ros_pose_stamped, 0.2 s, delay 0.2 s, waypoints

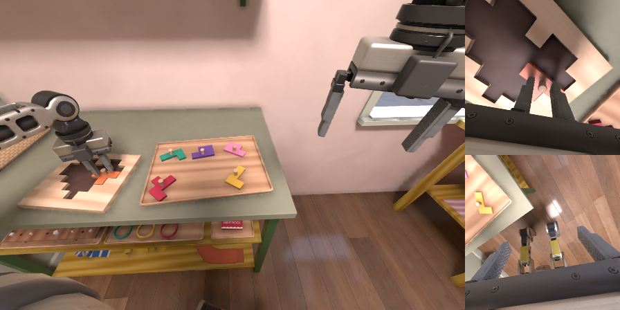R 391 -99 1093, 0 0 -100, 0 -100 0, 110. L 340 516 858, 0 0 -100, 66 -75 0, 27. Base. Camera 119 26 1251, 70 23 -68, 31 -95 0
right_pose: {position: {x: 0.3909, y: -0.0991, z: 1.0934}, orientation: {x: 1.000, y: 0.000, z: 0.000, w: 0.000}}
right_gripper: {position: 0.1100}
left_pose: {position: {x: 0.3398, y: 0.5160, z: 0.8580}, orientation: {x: -0.935, y: -0.354, z: -0.001, w: 0.001}}
left_gripper: {position: 0.0269}
base: {forward: 0.0000, left: 0.0000, turn_left: 0.000}

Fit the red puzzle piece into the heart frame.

right_pose: {position: {x: 0.3913, y: -0.0990, z: 1.0930}, orientation: {x: 1.000, y: -0.001, z: 0.000, w: 0.000}}
left_pose: {position: {x: 0.3439, y: 0.4829, z: 0.8941}, orientation: {x: -0.974, y: -0.227, z: -0.001, w: 0.000}}
base: {forward: -0.0003, left: 0.0000, turn_left: 0.000}
